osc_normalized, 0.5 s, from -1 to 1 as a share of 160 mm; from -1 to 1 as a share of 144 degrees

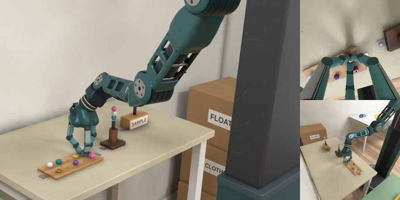R 575 -61 25, 0 0 -100, -80 -59 0, 10, tips 0 -12 152, 12 7 152, -12 7 152. Base. Camera -578 921 740, 63 -71 -33, -73 -68 7

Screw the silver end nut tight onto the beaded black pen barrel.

[0.000, -0.009, 0.111, 0.000, 0.000, 0.000, 1.00, 0.000, 0.000, 0.000, 0.000, 0.000, 0.000, 0.000, 0.000, 0.000, 0.000, 0.000, 0.000]
